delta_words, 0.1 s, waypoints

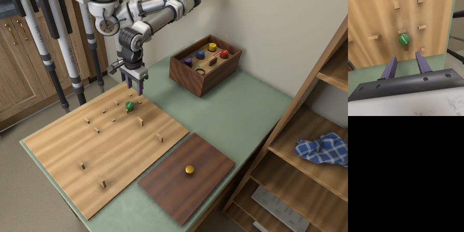R -112 663 708, 0 100 1, -76 -1 65, 50. Base. Camera 770, 5 76 65, 100 -7 0

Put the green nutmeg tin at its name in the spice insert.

R left 24 down 23 near 21 ccw 2 B500500500
